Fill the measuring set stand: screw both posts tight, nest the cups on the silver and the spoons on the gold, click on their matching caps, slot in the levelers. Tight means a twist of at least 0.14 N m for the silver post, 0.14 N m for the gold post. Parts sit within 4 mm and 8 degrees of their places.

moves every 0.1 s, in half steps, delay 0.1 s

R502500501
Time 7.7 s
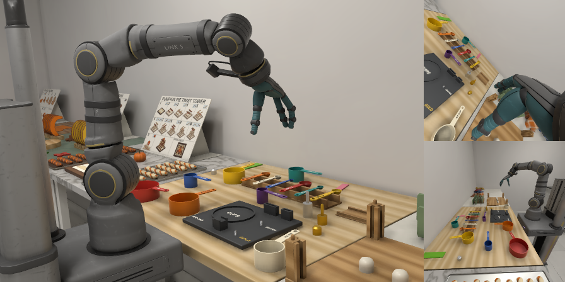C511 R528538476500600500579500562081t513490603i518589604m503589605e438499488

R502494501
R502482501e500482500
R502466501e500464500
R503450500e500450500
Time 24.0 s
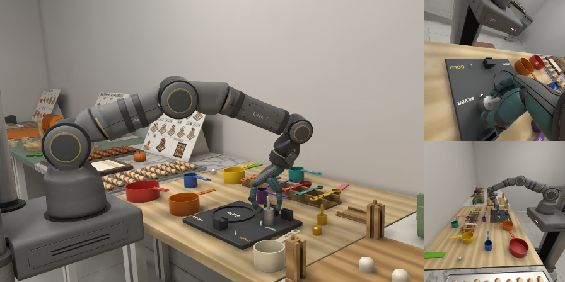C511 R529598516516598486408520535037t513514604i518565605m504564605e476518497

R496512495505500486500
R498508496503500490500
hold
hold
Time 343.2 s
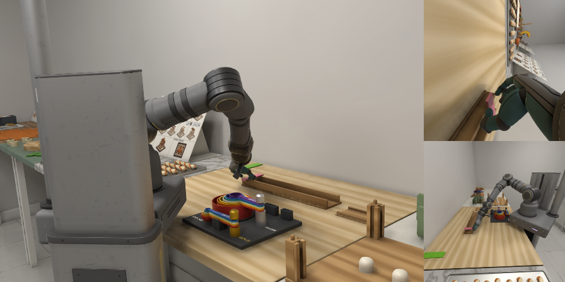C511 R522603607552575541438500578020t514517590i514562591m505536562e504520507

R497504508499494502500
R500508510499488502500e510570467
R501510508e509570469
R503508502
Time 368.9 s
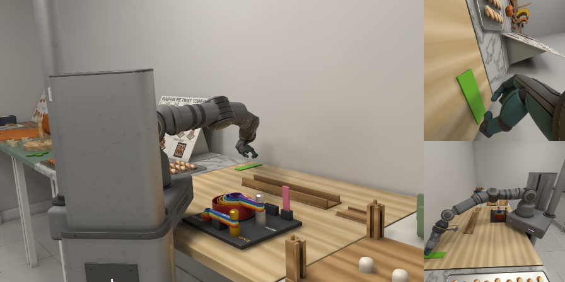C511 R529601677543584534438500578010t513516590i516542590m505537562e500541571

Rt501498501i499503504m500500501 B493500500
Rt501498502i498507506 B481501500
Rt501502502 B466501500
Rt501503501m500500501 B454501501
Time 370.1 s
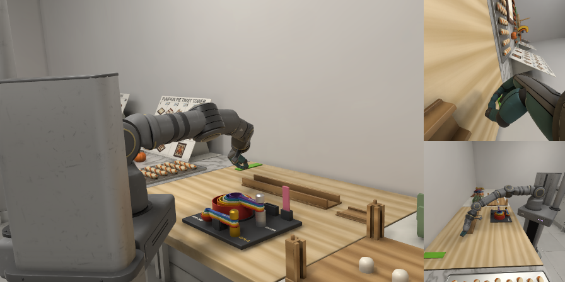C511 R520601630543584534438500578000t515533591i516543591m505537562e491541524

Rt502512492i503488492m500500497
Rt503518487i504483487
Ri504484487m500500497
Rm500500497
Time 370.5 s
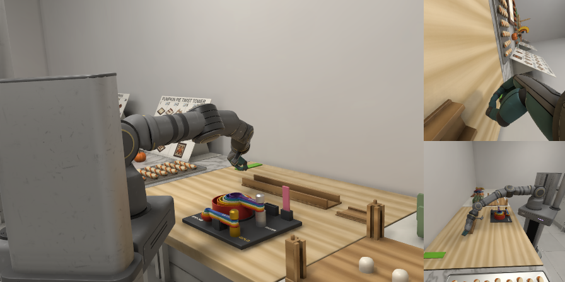C511 R520601629543584534438500578000t515534590i516541591m505537560e491541524

hold
Rm500500497
hold
Rm500500498
Rm500500498
Rm500500498
hold
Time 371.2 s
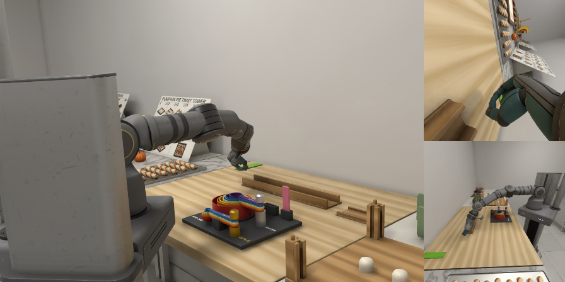C511 R520601629543584534438500578000t515534590i516541591m506537554e491541524

R505498494502500501500m500501498
R520494470507496508500m500501499
R536490447512492514500
R545492431517490518500
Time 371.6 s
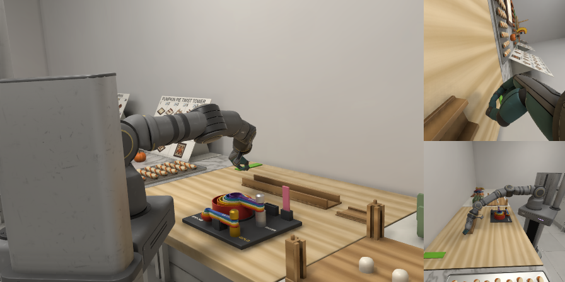C511 R523601625539584537436495577000t515534590i516541591m506538553e495542518

R544496433517490518500
R534506450513494513500
R520512470507496508500
R507516488
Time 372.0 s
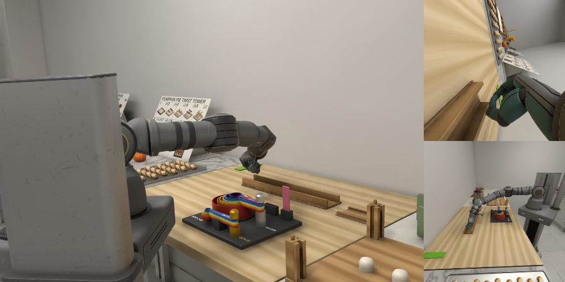C511 R529601616530584546434483573000t515534590i516541591m506538553e500547508

R504514495
hold
hold
hold
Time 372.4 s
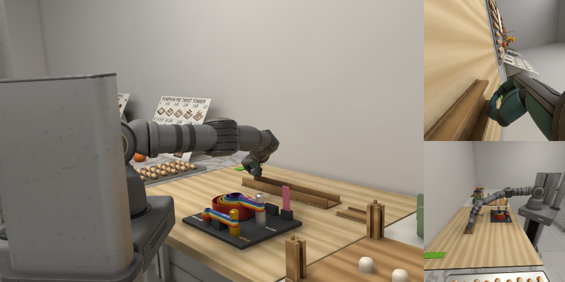C511 R529603615529584546434483573000t515534590i516541591m506538553e500548508

Rt503517488i504486488
Rt501506495i501497495m500499502
Rt498489500i498516500m500499504
Rt498477501i497523501m500499508
Rt498477502i497523502
Ri498515500m500500505
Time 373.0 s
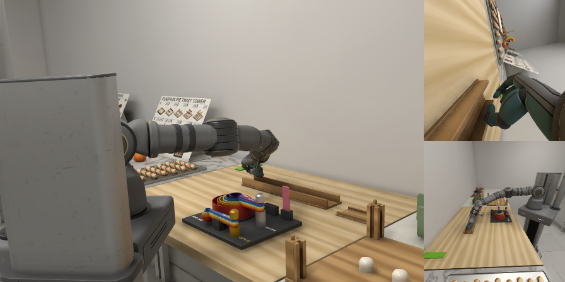C511 R529603615529584546434483573020t513516591i514562592m506536560e500548508

hold
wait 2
Rt500499500
hold
R499494502
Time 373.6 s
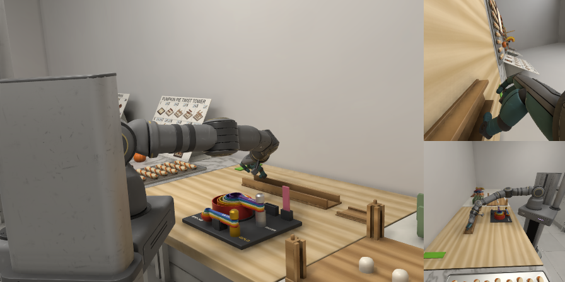C511 R529603615529584546434483573030t513510591i513569591m506537562e500548508

R499490502
hold
hold
hold
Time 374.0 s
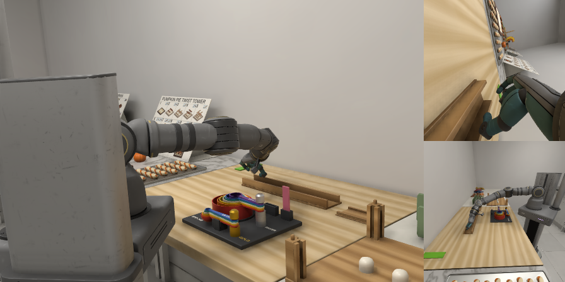C511 R529602615529584546434483573030t513510591i513569591m506537562e500547508

R481498485499506484500
R459500471498510470500
R448504460495514464500
R452508461496512469500
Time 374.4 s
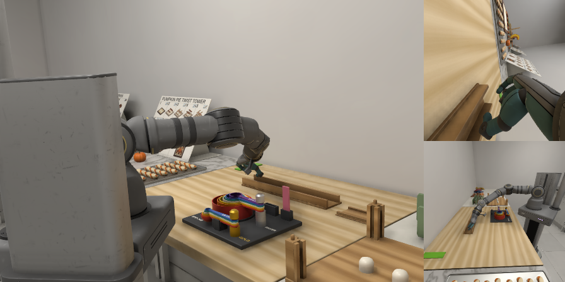C511 R524602611543579543436493576030t513510591i513569591m506537562e503536502

R472508474497508480500
R487504487
hold
hold
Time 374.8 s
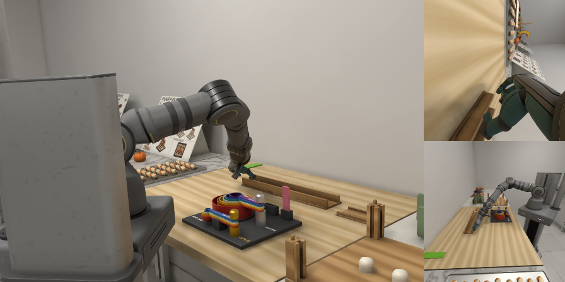C511 R521603607552575541438500579030t513510591i513569591m506537562e501526503

hold
R499504494497496500500
R499508489497494500500
R500510487500494500500
R499512494500496500500
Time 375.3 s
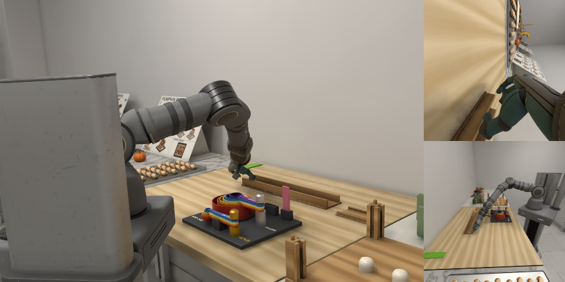C511 R521604606551576541437500577030t513510591i513569591m506537562e502528501

hold
hold
hold
Rt500501499i500497500
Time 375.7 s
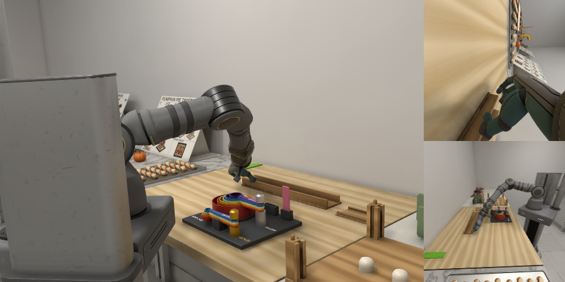C511 R521605606550576542436500577030t513510591i513569591m506537562e502529501

Rt501503499i501495500
Rt501505499
Rt501505500i501495500
Ri500495500
Rt500503500i500495500
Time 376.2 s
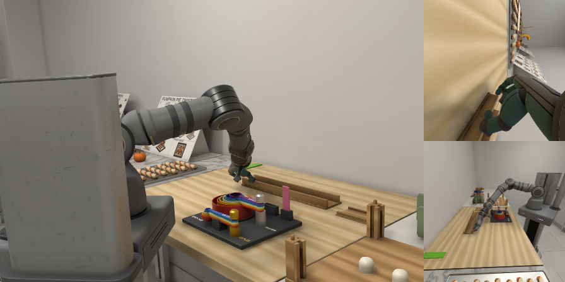C511 R521605606550576542436500577022t514515590i514563591m506537562e502529501

Rt500502500i500495500
Ri501495500
Rt500502500i500495500
Rt500504500i500495500
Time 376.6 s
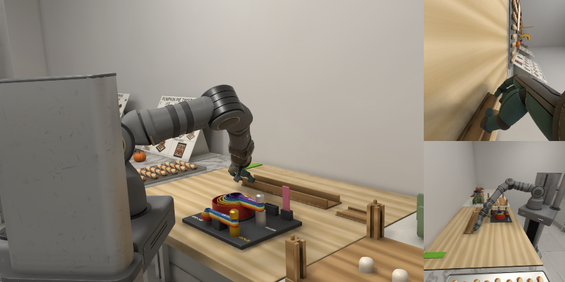C511 R521605606550576542436500577017t514518590i514557591m506537562e502529501

Rt501504500i501495500
Rt501504500i501495500
Rt501504500i501495500
Rt500504500i500495500
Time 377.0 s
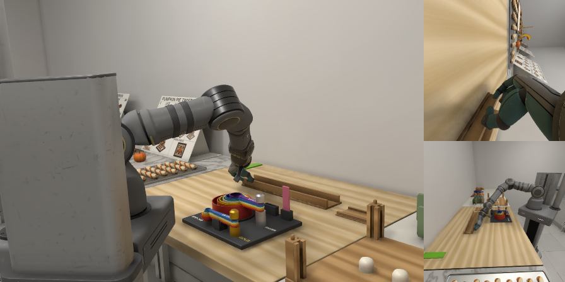C511 R521605606550576542436500577009t514522591i515551591m506537562e502529501

Rt500504500i500495500
Rt500504500i500495500
Rt500504500i501495500
Rt500504500
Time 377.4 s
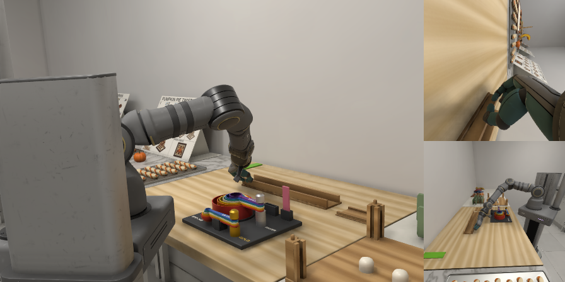C511 R521605606550576542436500577002t515527591i516545592m506537562e502529501

Rt500504500
Rt500505500
Rt500505500
Rt500505500
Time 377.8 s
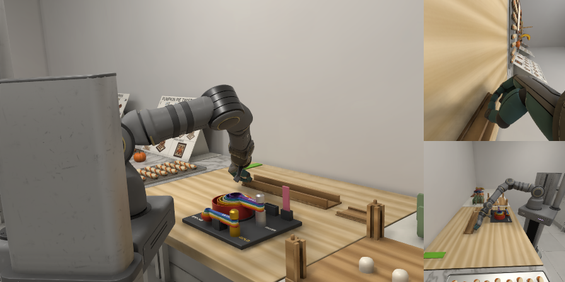C511 R521605606550576542436500577000t515531591i516542592m506537562e502529501

Rt500503499
Rt500503498i500497498
Rt501506495i501493495m500500498
Rt502510494i502490493m500500497
Rt502510494m500500498
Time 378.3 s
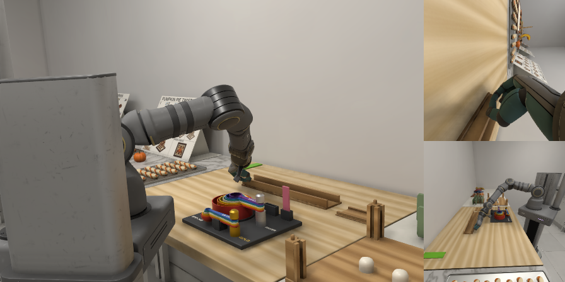C511 R521605606550576542436500577000t514534590i517542591m506537560e502529501

Rt501502498i500498497
R500498500t498489502i498515501m500500502
Rt498479502i497525501
R499496502t497478501i497523501
R499492507500504500500t499485499i498515499m500500502
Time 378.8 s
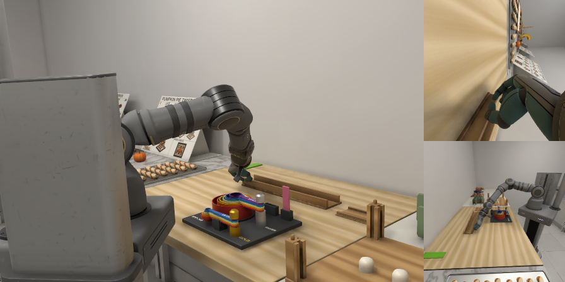C511 R521605606550576542436500577015t513521592i514559592m506537561e502529500

R500484513501506498500t500493499
R501486511501506498500i500502500
Rt501499500
hold
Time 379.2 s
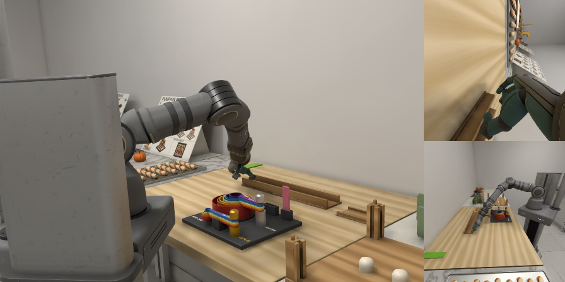C511 R521603607552575541438500578030t512510591i513569591m506537563e501526503

hold
hold
R499500494500496500500
R499500489499494502500
R499500489499494502500
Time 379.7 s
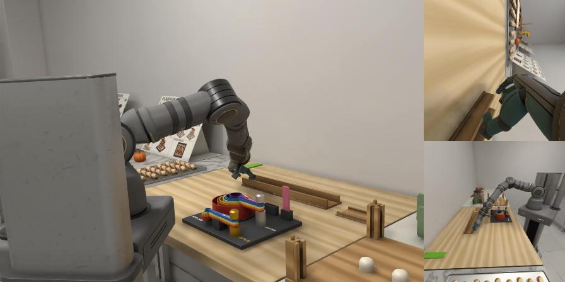C511 R521603607551575541437500578030t513510591i513568591m506537563e501527501

hold
hold
hold
R501504493500494500500
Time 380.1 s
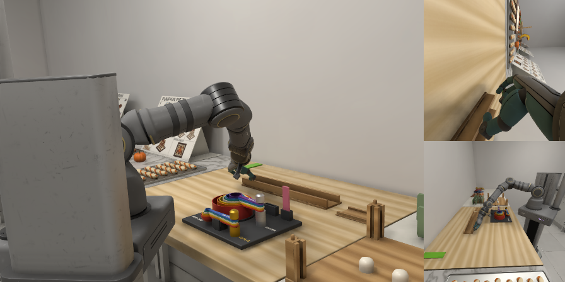C511 R520603606550576542436500576030t513510591i513568591m506537563e502528500

R503508487501488498500
R504510488
R502512494
hold
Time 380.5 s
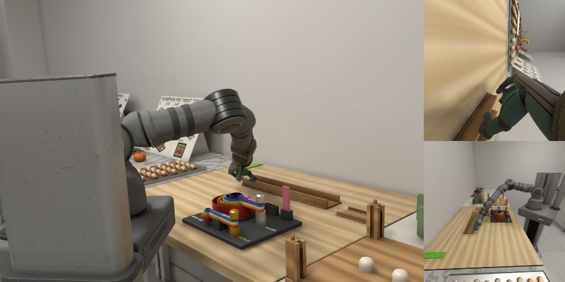C511 R521604604548575545432500573030t513510591i513568591m506537563e504532497

R500504500
hold
Rt500506499i500495500
hold
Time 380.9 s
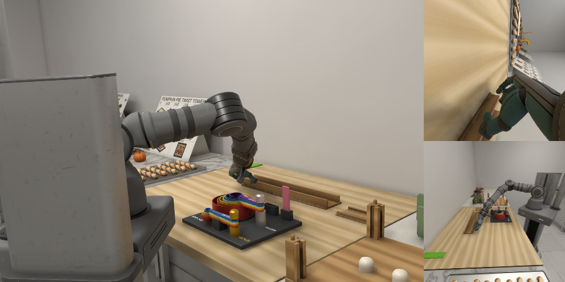C511 R521605604548575545432500573028t513511591i513567591m506537563e504533497

Rt501505500i501495500
Rt501503500i501495500
Ri501495500
Ri500495500
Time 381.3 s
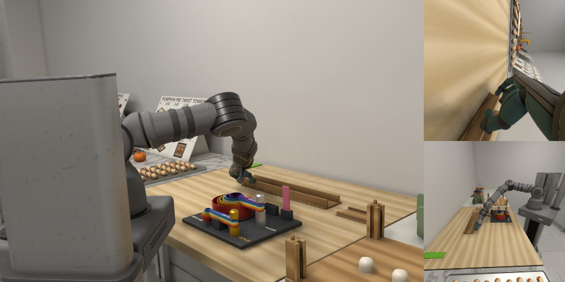C511 R521605604548575545432500573019t514517591i514561591m506537563e504533497

Rt500502500i500495500
Rt500503500i500495500
Rt500504500i500495500
Rt501504500i501495500
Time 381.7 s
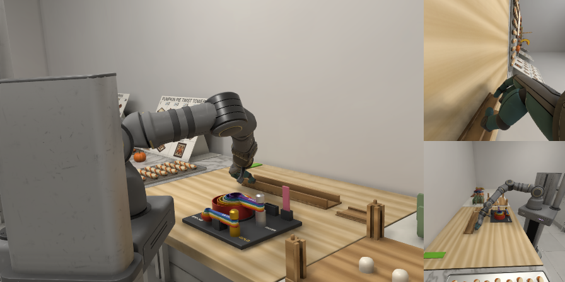C511 R521605604548575545432500573013t514520591i514555592m506537563e504533497

Rt501504500i501495500
Rt501504500i501495500
Rt500504500i500495500
Rt500504500i500495500
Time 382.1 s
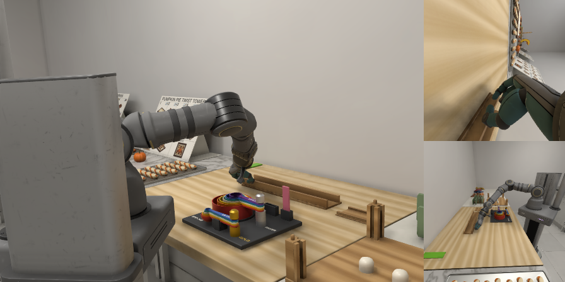C511 R521605604548575545432500573006t515524591i515549592m506537563e504533497

Rt500504500i501495500
Ri501495500
Rt500504500
Rt500504500
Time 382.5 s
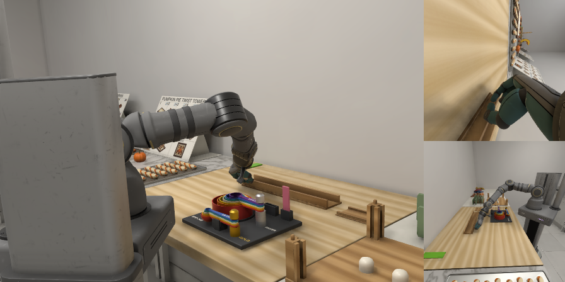C511 R521605604548575545432500573000t515528591i516543592m506537563e504533497

Rt500505500
Rt500505500
Rt500505500
Rt500501499i500499499
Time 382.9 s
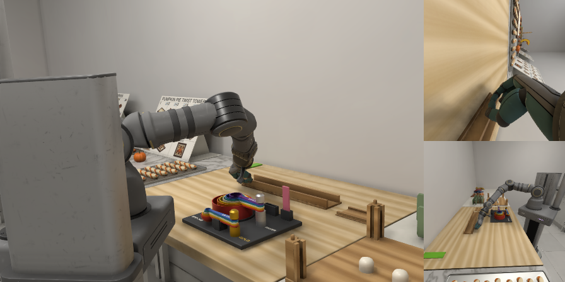C511 R521605604548575545432500573000t515534591i516543592m506537563e504533497

Rt500503497i500496497m500500499
Rt501507495i501492495m500500497
Rt501505497i501496497m500500498
R500498500t500494501i499508500
Rt498483502i497522501m499500501
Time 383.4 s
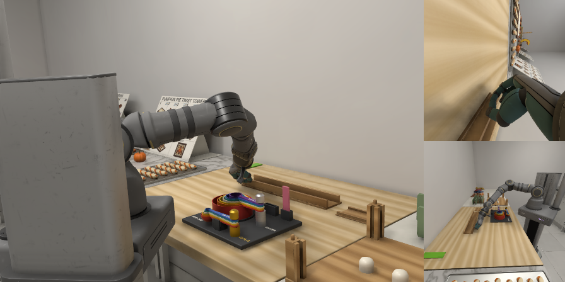C511 R521605604548575545432500573000t515533590i516543591m506537561e504533497

Rt498478502i497523501m499500502
R498496506500502500500t498482500i497519500
R496488512499508502500m500500501
R496484515499512502500
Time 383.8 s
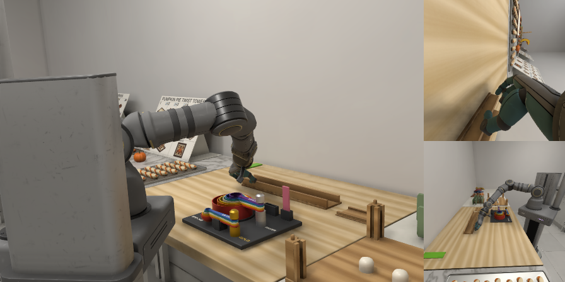C511 R521604605549576544433500574028t513512591i513568592m505537562e503531498

hold
R500494503
hold
hold
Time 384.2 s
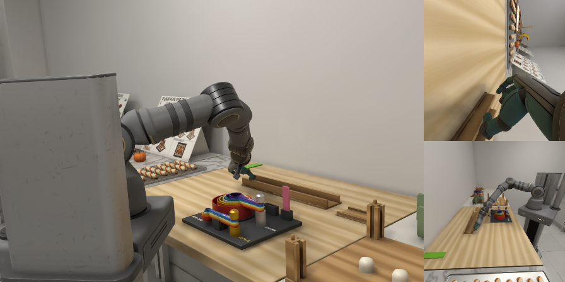C511 R521603606550576542436500577030t512510591i513569591m505537562e502528500

hold
R501502493500494500500
R503502487501488498500
R504500488501488498500
hold
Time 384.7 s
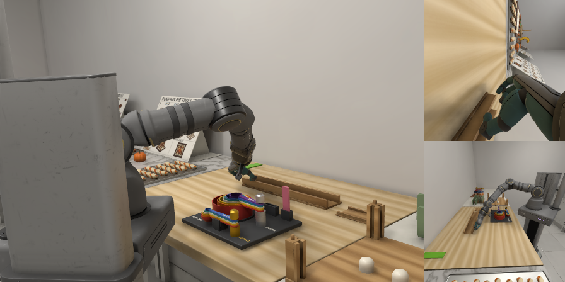C511 R521603604548575545432500573030t512510591i513569591m505537562e504531497

hold
hold
R500490500
R500482500
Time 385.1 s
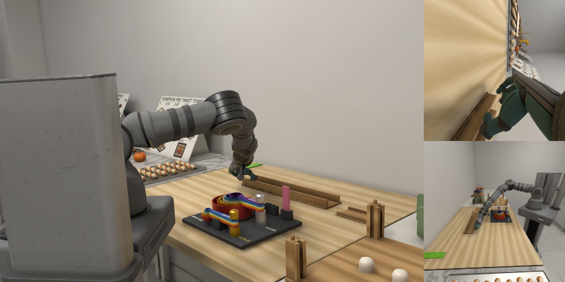C511 R521603604548575545431500573030t512510591i513569591m505537562e504532496

R500484500
R498492499
hold
hold
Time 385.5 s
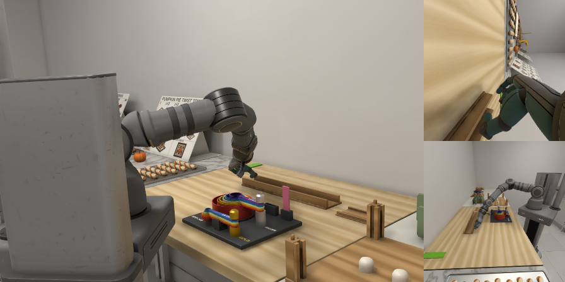C511 R521600604548575545431500573030t512510591i513569591m505537562e504530496

hold
B501500500
B508502500
R500500503 B521505500
B535509500
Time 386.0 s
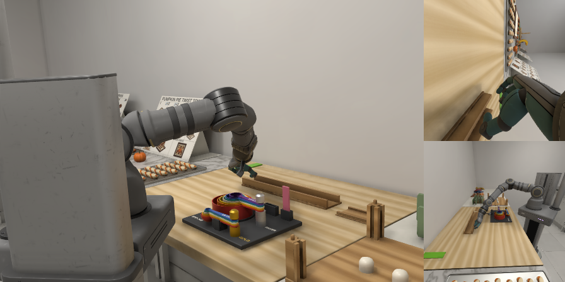C511 R521600607548575545431500573030t512510591i513569591m505537562e503530500

B546512500
B553514500
B556515499
B554514499
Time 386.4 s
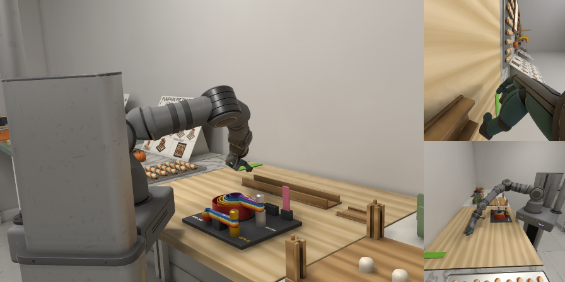C511 R518600630548575545431500573030t512510591i513569591m505537562e501530522

B547512500
B536509500
B522506500
B509502500
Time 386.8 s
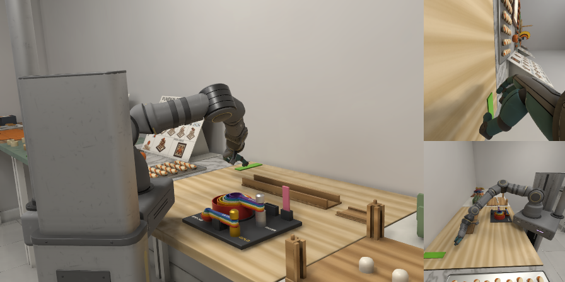C511 R517601647548576545431501573030t512510591i513569591m505537562e499530538

hold
hold
hold
hold
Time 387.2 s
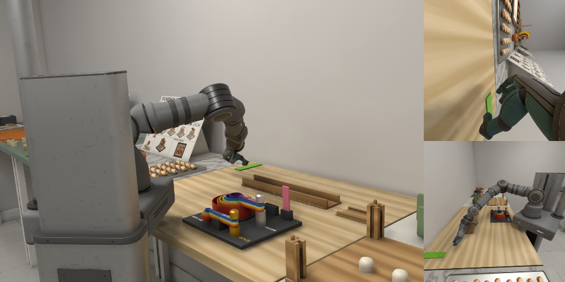C511 R517600647548575545431500573030t512510591i513569591m505537562e500530539

hold
R501504521500502500500
R506510545500506500500
R509520567500510500500
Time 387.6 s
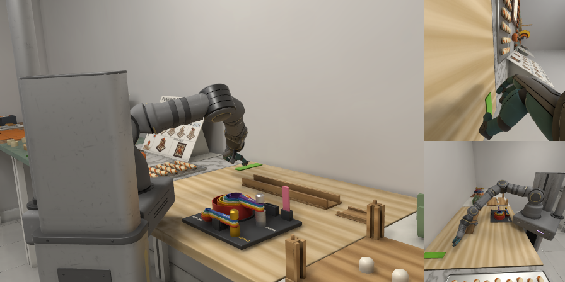C511 R517601650548576544432500574030t512510591i513569591m505537562e499531542

R511528577500512500500
R508530577500512500500
R508530572501512498500
R506526558501510498500
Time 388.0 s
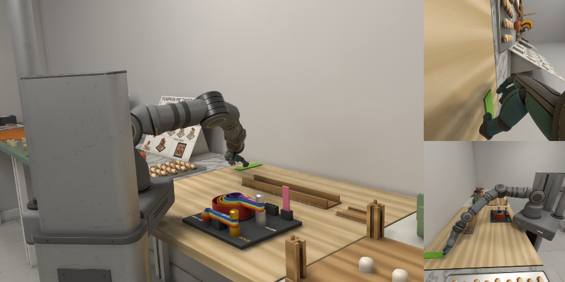C511 R519607664551576540438500578030t512510591i513569591m505537562e494538556

R506522545
R503512525
R501506511500502500500
hold
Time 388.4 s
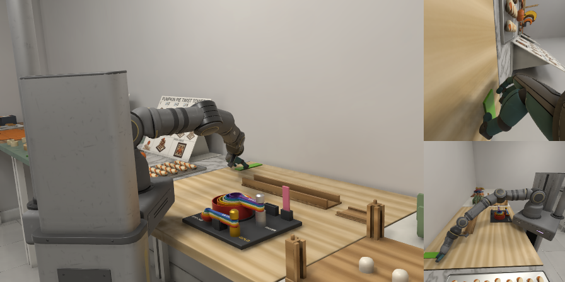C511 R520610670552576539440500580030t512510591i513569591m505537562e490543562

hold
hold
R502504501
R502508504501502498500
R502510504
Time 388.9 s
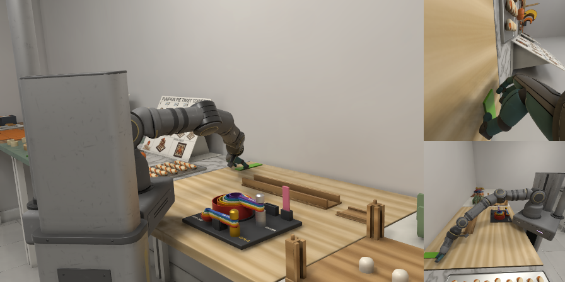C511 R520610670553576539440500580030t512510591i513569591m505537562e490544563

R502508501
hold
R500504500
Rt502504500i501497500
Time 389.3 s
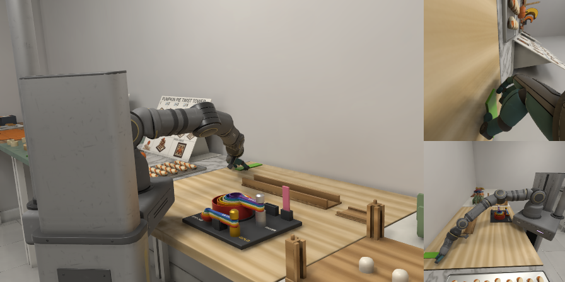C511 R520611670554575539441500581030t512511591i513569591m505537562e489544563

Rt502506500i501495500
hold
Ri501495500
Ri501495500
hold
